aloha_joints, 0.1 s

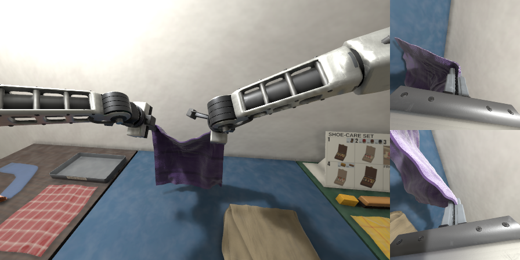R joints 129 19 -127 106 -114 63 15, 557 -103 1150, 75 -14 -64, 63 -13 77, 3. L joints 117 40 -117 101 -117 47 156, 605 150 1149, 75 -14 -64, 63 -13 77, 3. Torso joints 483. Base. Head -2 28. Camera 131 -3 1384, 88 -3 -47, -4 -100 0
[2.041, 0.694, -2.041, 1.764, -2.045, 0.828, 2.725, 0.03, 2.250, 0.338, -2.221, 1.855, -1.983, 1.106, 0.259, 0.03, 0.483, 0.000, 0.000, 0.000, -0.035, 0.488]

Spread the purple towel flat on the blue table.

[2.041, 0.695, -2.040, 1.767, -2.049, 0.828, 2.730, 0.00, 2.250, 0.338, -2.221, 1.857, -1.987, 1.108, 0.263, 0.00, 0.483, 0.000, 0.000, 0.001, -0.035, 0.489]
